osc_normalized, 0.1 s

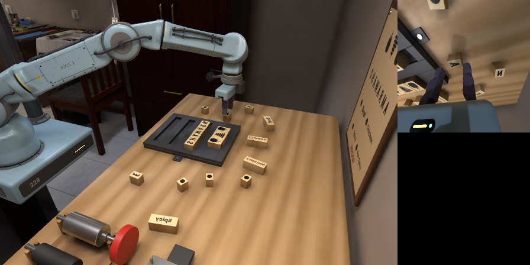R 644 396 49, 0 1 -100, 15 99 1, 37. Base. Camera 843 -388 449, -32 78 -54, 93 37 -1

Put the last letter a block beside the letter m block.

[0.000, -0.001, -0.034, 0.000, 0.000, 0.000, -0.03, 0.000, 0.000, 0.000]
